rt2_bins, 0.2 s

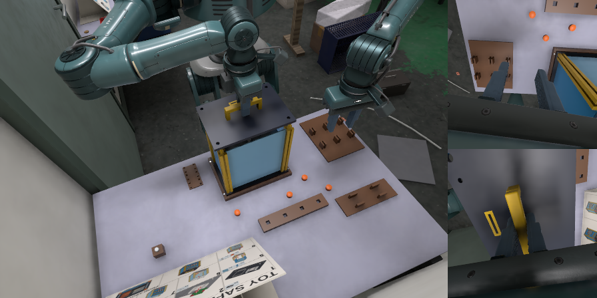R 365 -111 289, 0 0 -100, 100 0 0, 14. L 470 111 224, 0 1 -100, -17 -99 -1, 40. Base. Camera 797 -276 768, -57 13 -81, 35 93 -10

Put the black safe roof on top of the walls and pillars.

0 128 132 122 128 128 128 255 128 128 128 128 128 128 163 128 128 128
